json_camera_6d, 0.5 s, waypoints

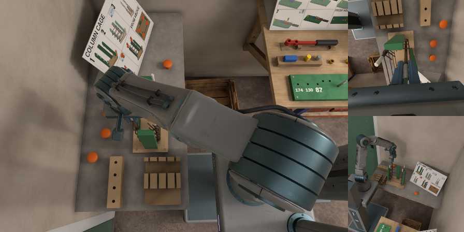R -128 7 708, -1 31 95, -100 2 -2, 10. Base. Camera 1028, 2 -31 -95
{"arm": {"position": [-0.128, 0.007, 0.708], "rotation": [0.021, 0.950, -0.313, -1.000, 0.015, -0.020], "gripper": 0.010}, "base": [0.000, 0.000, 0.000]}

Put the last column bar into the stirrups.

{"arm": {"position": [-0.132, 0.013, 0.718], "rotation": [0.021, 0.950, -0.313, -1.000, 0.015, -0.020], "gripper": 0.000}, "base": [0.000, 0.000, 0.000]}
